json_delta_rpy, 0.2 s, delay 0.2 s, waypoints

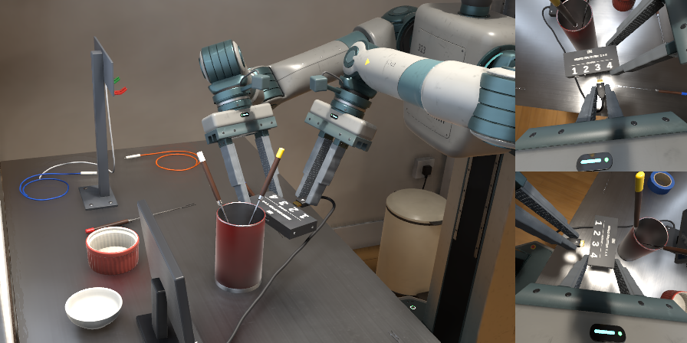R 603 217 98, -16 52 -84, 95 31 1, 60. L 517 235 102, 41 12 -91, 30 -95 1, 19. Camera 969 1206 650, -31 -85 -43, -95 32 5

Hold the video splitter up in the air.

{"right": {"position": {"x": 0.1, "y": -0.2, "z": -0.2}, "rotation": {"roll": 0.2, "pitch": 0.1, "yaw": 0.0}, "grip": 0.39}, "left": {"position": {"x": 10.6, "y": 4.2, "z": 1.4}, "rotation": {"roll": 0.3, "pitch": 0.0, "yaw": 0.4}, "grip": 0.00}}
